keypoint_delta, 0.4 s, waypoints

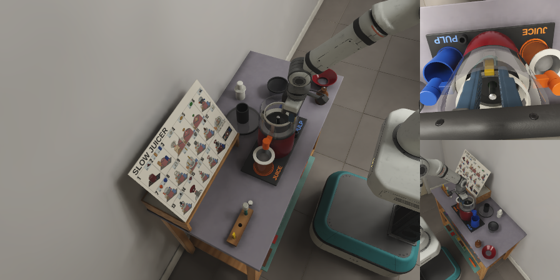R 193 931 668, 1 100 0, -49 0 -87, 21. Camera 1177, -10 84 53, 99 12 0

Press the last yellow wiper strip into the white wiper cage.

R492461487503501507496501495
